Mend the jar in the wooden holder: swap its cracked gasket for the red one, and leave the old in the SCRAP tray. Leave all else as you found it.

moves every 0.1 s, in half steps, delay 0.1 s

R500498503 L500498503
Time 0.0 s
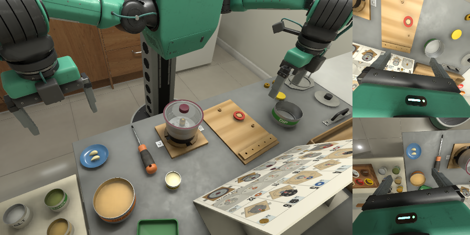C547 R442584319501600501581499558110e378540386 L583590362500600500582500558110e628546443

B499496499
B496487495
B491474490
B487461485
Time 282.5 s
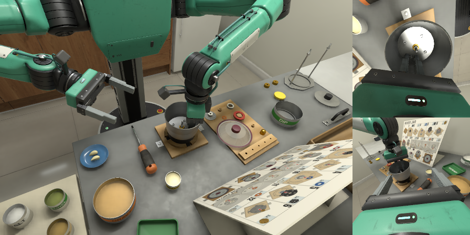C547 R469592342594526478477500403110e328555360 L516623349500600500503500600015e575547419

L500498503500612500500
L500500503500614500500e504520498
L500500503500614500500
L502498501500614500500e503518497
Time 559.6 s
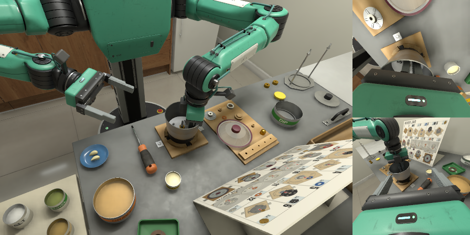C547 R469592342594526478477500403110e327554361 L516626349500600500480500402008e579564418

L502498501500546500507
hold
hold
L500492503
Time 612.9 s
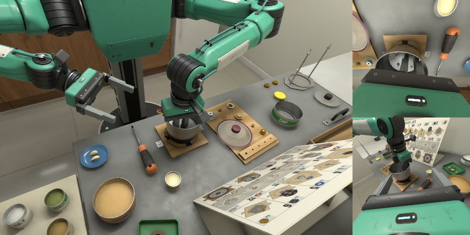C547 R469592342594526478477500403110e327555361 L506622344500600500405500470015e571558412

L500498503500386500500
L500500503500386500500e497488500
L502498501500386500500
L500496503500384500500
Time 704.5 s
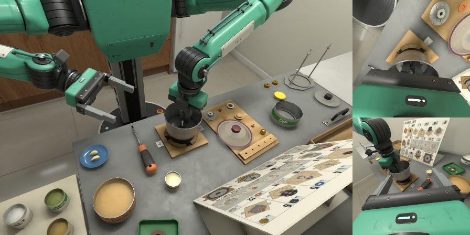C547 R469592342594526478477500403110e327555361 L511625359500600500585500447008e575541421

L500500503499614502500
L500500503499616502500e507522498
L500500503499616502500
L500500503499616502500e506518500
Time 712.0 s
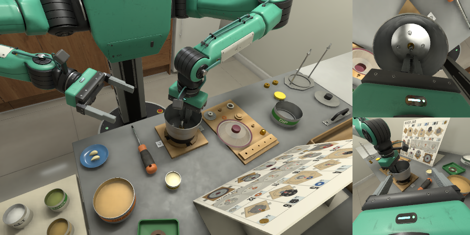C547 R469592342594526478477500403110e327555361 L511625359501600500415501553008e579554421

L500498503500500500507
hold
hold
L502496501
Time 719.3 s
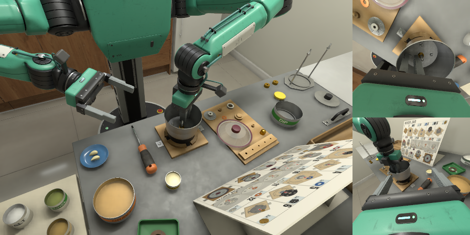C547 R469592342594526478477500403110e327555361 L511622358500600500457500410015e576545421

L500500503500386500500
L500498503500386500500e487476500
L500498503500386500500
L500496503500386500500e486474498
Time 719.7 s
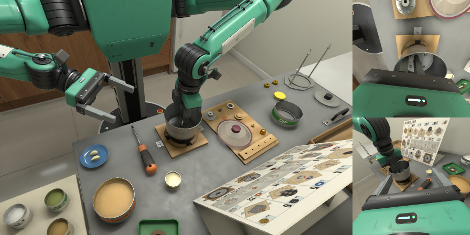C547 R469592342594526478477500403110e327555361 L511623358500600500539500408015e574540421

L500498503500386500500
L502498501500386500500e483472499
L500500503500386500500
L500498503500394500500e482472500
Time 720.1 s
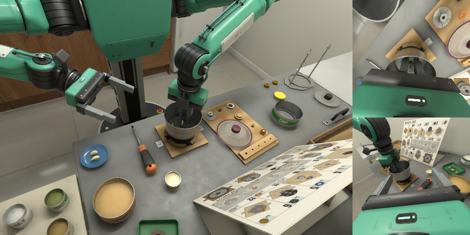C547 R469592342594526478477500403110e327555361 L511623358500600500594500467015e571534421

L500510506500432500500
L503518505500474500500
L502514507
L502504504
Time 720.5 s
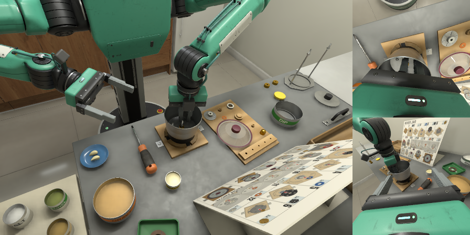C547 R469592342594526478477500403110e327555361 L511625358500600500600500507015e569531421

hold
L500498503500500500485
hold
hold
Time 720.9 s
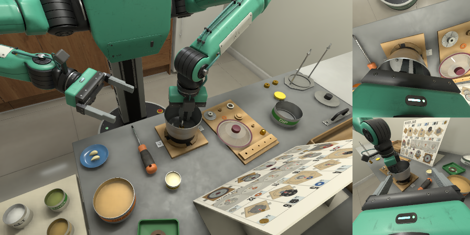C547 R469592342594526478477500403110e327555361 L511625359500600501600500507008e569531421

hold
L502498501498508499500
L502498501498546499500
L502498501500588500500e517526499
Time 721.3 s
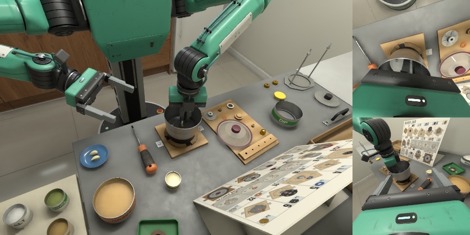C547 R469592342594526478477500403110e327555361 L511625359500600500600500501008e569531421

L502500504500610500500
L502500504500614500500e515532497
L500500503500614500500e513528497
L500500503500614500500
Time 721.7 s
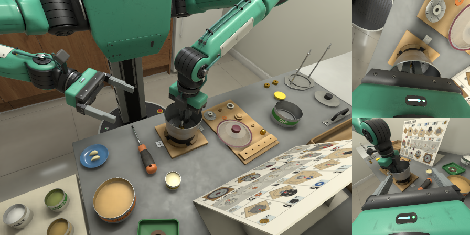C547 R469592342594526478477500403110e327555360 L511625359500600500571500430008e573537421

L500500503500614500500e510526498
L500500503499616502500
L500500503499614502500e511528499
L500500503499616502500
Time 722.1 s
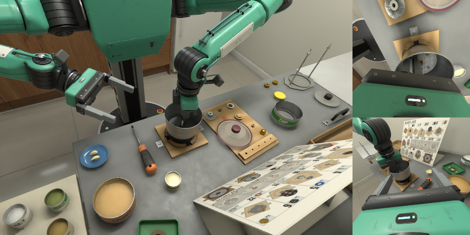C547 R469592342594526478477500403110e327555361 L511625359501600501507501400008e575542421

L500500503500616503500e510524501
L500498503500614503500
L500500500499616502500e507522498
L500500500499616502500
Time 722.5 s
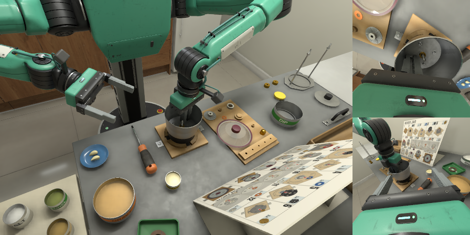C547 R469592342594526478477500403110e327555361 L511625359501600501431501428008e577547421

L499500502499614502500e506518500
L499500502497616503500
L500498503497616503500e507516504
L500498503499608502500
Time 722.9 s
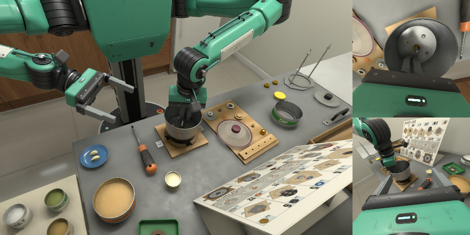C547 R469592342594526478477500403110e327555361 L511625359501600500401501515008e578551420

L500498503500568500500
hold
L500498503500504500500
hold
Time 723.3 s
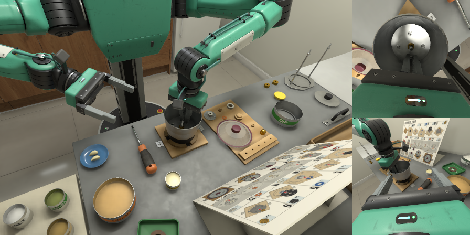C547 R469592342594526478477500403110e327555361 L511625359500600500415501553008e579553421

hold
L500498503500500500510
L500498503500500500507
hold
hold
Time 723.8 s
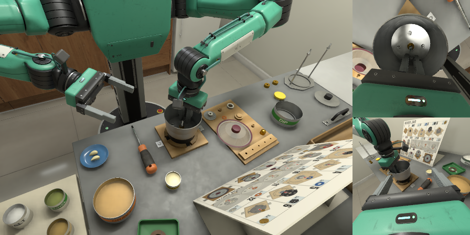C547 R469592342594526478477500403110e327555361 L511625359500600500415501553015e579553421

hold
L500488500
L500478497500492500500
L500480500500454500500e496486499
L500492503500412500500e494480500
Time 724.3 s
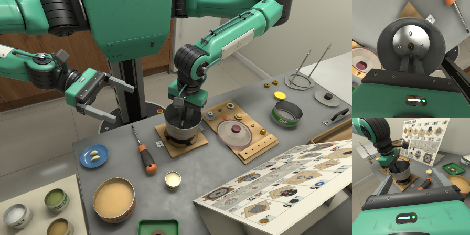C547 R469592342594526478477500403110e327555361 L511623358500600500414500551015e579552421

L500498503500390500500e493480499
L502498501500386500500
L502498501500384500500e494482500
L500498503499384502500
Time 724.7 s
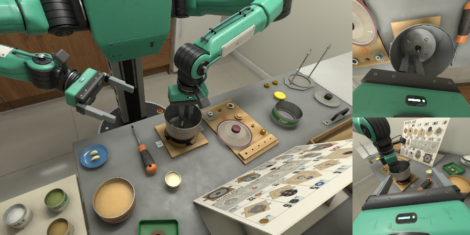C547 R469592342594526478477500403110e327555361 L511622358500600500402501482015e577548421

L500498503500386500500e493482499
L500498503500386500500
L500498503500386500500e488478498
L499500504500386500500
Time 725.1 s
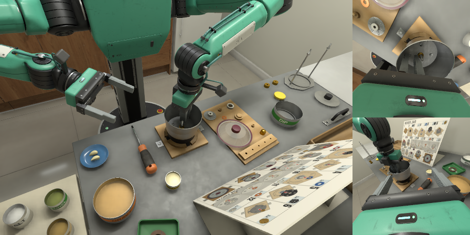C547 R469592342594526478477500403110e327555361 L511622358500600500448500414015e576544421

L500498503500386500500e487474500
L500498503500386500500
L502498501500384500500e487476500
L500498503500384500500
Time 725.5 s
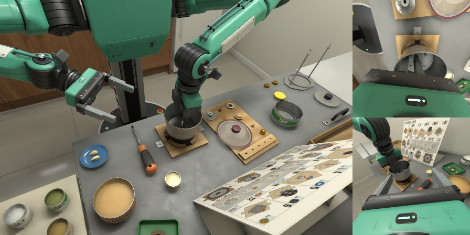C547 R469592342594526478477500403110e327555361 L511623358500600500538500408015e574538421

L502498501500386500500e483474499
L500498503500386500500
L500496503500386500500e480470499
L500500503500392500500
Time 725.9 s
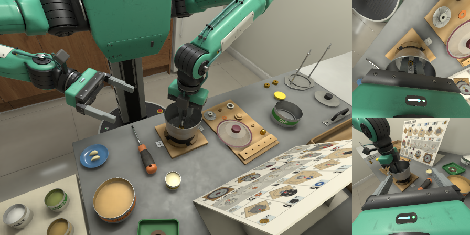C547 R469592342594526478477500403110e327555361 L511623358500600500594500467015e570532421

L502510504500432500500
L502520507499474502500
L502514507
L502504504
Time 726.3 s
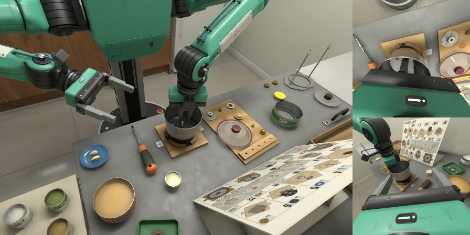C547 R469592342594526478477500403110e327555361 L511625358500600500600500507015e568530421

hold
L500500503500502500485
hold
L500498503500500500500
hold
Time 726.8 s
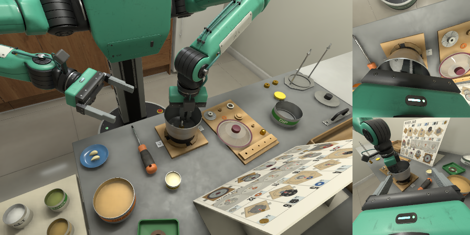C547 R469592342594526478477500403110e327555361 L511626359500600500600500507008e569530421

L500498503500508500500e497500497
L500498503500546500500e504510498
L502498501500588500500
L503498503500610500500e518534497
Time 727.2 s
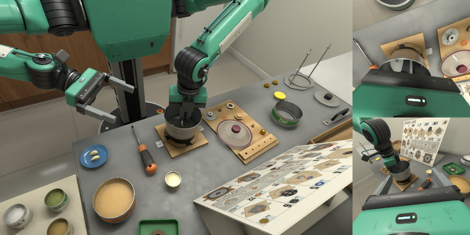C547 R469592342594526478477500403110e327555361 L511626359500600500600500494008e569530421

L503498503500614500500
L500498503500614500500e515530497
L500498503500614500500
L500498503500614500500e511526496
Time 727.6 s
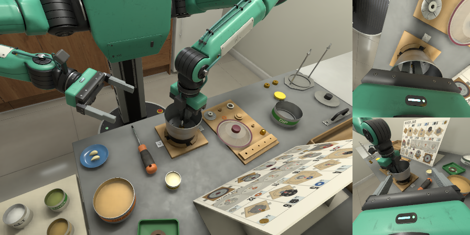C547 R469592342594526478477500403110e327555361 L511626359500600501564501423008e573537421

L500498503499614502500
L500498503499614502500e511526499
L500500503499616502500
L500500503499616502500e508524499
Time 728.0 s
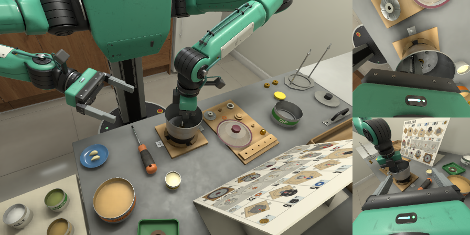C547 R469592342594526478477500403110e327555360 L511625359501600501497501400008e575542421

L500498503499614502500
L500498500499616502500e507518501
L500500500497616503500
L499500502497616503500e509520502
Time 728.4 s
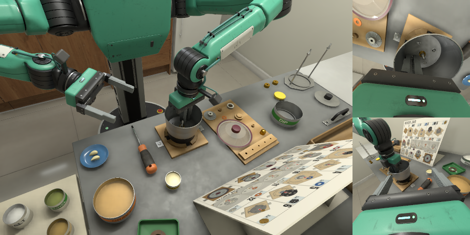C547 R469592342594526478477500403110e327555361 L511625359501600501417502444008e577547420

L499500502499616502500
L499500502500616503500e507520501
L500498503500608503500
L500498503500568500500
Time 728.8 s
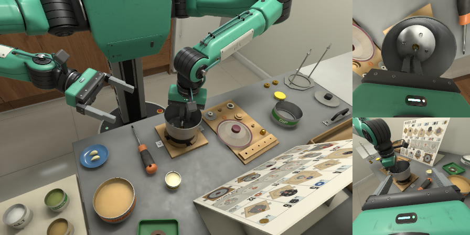C547 R469592342594526478477500403110e327555361 L511626359501600500401501515008e578550421

L500498503500526500500
hold
hold
L500498503500500500510
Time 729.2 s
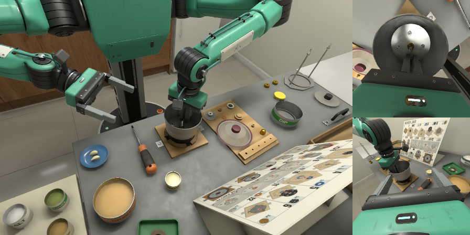C547 R469592342594526478477500403110e327555361 L511626359500600500415500553008e579552421

L500498503500500500507
hold
hold
L502498501
L502488501
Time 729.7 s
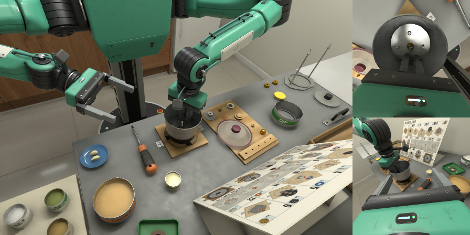C547 R469592342594526478477500403110e327555361 L511625359501600500415500553015e578552421

L500478500499492502500
L498480499499452502500e494480500
L500490500500410500500e493478499
L502498501500390500500e493486496
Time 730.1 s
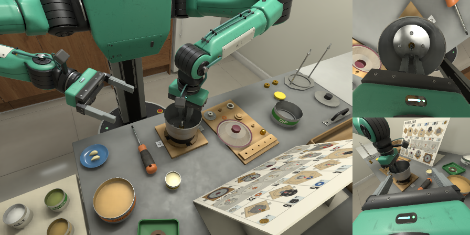C547 R469592342594526478477500403110e327555361 L511623358500600500409500541015e578550421

L500500503500386500500
L500498503500386500500e491482498
L500498503500386500500
L500498503500386500500e490478499
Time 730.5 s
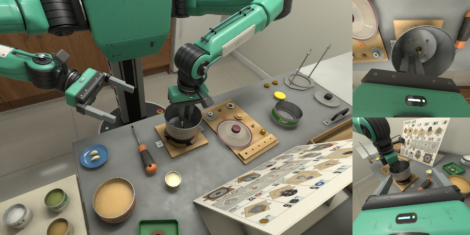C547 R469592342594526478477500403110e327555361 L511623358500600500408500461015e577546421

L500498503500386500500
L500498503500386500500e488478498
L500498503500386500500
L500498503500386500500e487474500
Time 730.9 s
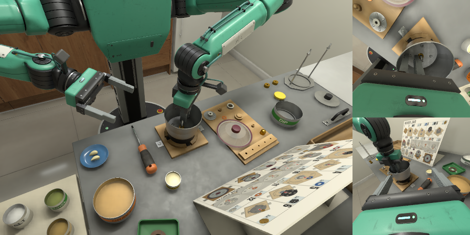C547 R469592342594526478477500403110e327555361 L511623358500600500467500406015e575541421

L500498503500384500500
L500496503500384500500e486476498
L500498503500386500500e483474499
L502498501500386500500
